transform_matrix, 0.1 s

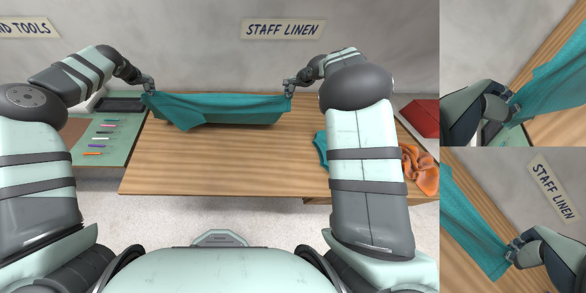R 688 -294 1075, 0 0 -100, 100 -3 0, 0, tips 12 36 103, 16 50 106, 2 48 105, -11 43 103. L 699 303 1075, 1 0 -100, -100 2 -1, 0, tips 15 -38 102, 18 -51 105, 4 -50 104, -11 -47 103. Base. Head 0 55. Camera 129 0 1490, 57 0 -82, 0 -100 0
right matrix: 0.026 1.000 0.000 0.688 1.000 -0.026 0.001 -0.294 0.001 0.000 -1.000 1.075; gripper: 0.000; thumb: 0.012 0.036 0.103; index: 0.016 0.050 0.106; middle: 0.002 0.048 0.105; ring: -0.011 0.043 0.103
left matrix: -0.019 -1.000 0.007 0.699 -1.000 0.019 0.002 0.303 -0.002 -0.007 -1.000 1.075; gripper: 0.000; thumb: 0.015 -0.038 0.102; index: 0.018 -0.051 0.105; middle: 0.004 -0.050 0.104; ring: -0.011 -0.047 0.103
base: 0.000 0.000 0.000
head: 0.001 0.960

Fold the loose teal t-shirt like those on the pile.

right matrix: 0.026 1.000 -0.001 0.685 1.000 -0.026 0.001 -0.294 0.001 -0.001 -1.000 1.072; thumb: 0.017 0.060 0.090; index: 0.016 0.031 0.098; middle: 0.004 0.039 0.101; ring: -0.011 0.043 0.102
left matrix: -0.019 -1.000 0.007 0.696 -1.000 0.019 0.002 0.303 -0.002 -0.007 -1.000 1.072; thumb: 0.016 -0.057 0.091; index: 0.017 -0.036 0.099; middle: 0.004 -0.043 0.101; ring: -0.010 -0.047 0.102
